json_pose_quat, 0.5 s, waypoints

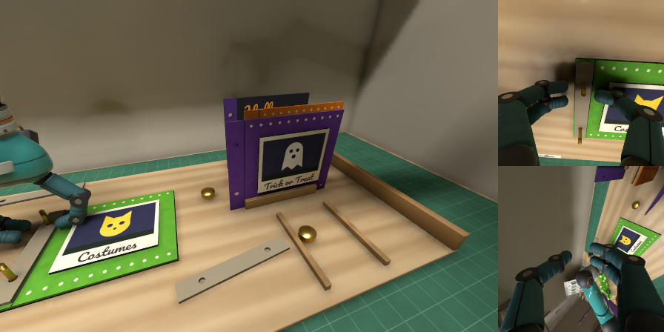R 471 -55 322, 62 40 -68, -69 -14 -71, 26, tips 0 -22 145, 12 21 146, -12 21 146. L 485 187 16, -2 3 -100, 2 -100 -3, 34, tips 0 26 129, 12 -25 130, -12 -25 130. Base. Head -19 30. Camera 193 -29 246, 82 -28 -50, -32 -95 0
{"right": {"position": [0.471, -0.055, 0.322], "rotation": [0.375, -0.741, 0.538, -0.144], "gripper": 0.026, "thumb": [0.000, -0.022, 0.145], "index": [0.012, 0.021, 0.146], "middle": [-0.012, 0.021, 0.146]}, "left": {"position": [0.485, 0.187, 0.016], "rotation": [0.014, -1.000, -0.011, 0.009], "gripper": 0.034, "thumb": [0.000, 0.026, 0.129], "index": [0.012, -0.025, 0.130], "middle": [-0.012, -0.025, 0.130]}, "base": [0.000, 0.000, 0.000], "head": [-0.324, 0.525]}

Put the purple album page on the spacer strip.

{"right": {"position": [0.471, -0.054, 0.322], "middle": [-0.012, 0.020, 0.146]}, "left": {"position": [0.483, 0.178, 0.066], "rotation": [-0.005, -0.999, 0.054, -0.004], "thumb": [0.000, 0.026, 0.130], "index": [0.012, -0.024, 0.130]}}
